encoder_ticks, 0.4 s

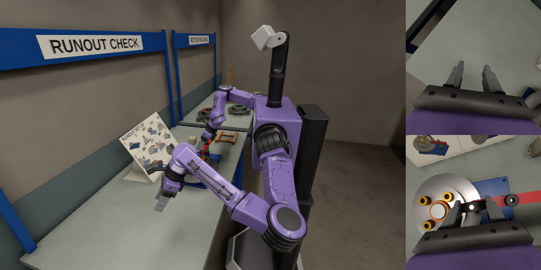R joints 100 37 79 133 30 106 71, 417 -78 994, 49 -5 -87, -10 -99 0, 53. L joints 153 106 38 131 28 106 17, 449 424 1036, 46 18 -87, 37 -93 1, 44. Torso joints 777. Base. Camera 160 901 1551, 22 -87 -43, -97 -22 -4
3183,2471,2942,3565,2386,3253,2851,53,3785,3256,2477,3538,2370,3250,2240,44,777,0,0,2048

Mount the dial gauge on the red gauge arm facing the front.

3176,2469,2941,3564,2376,3253,2854,43,3785,3256,2477,3538,2371,3250,2240,44,777,0,0,2048
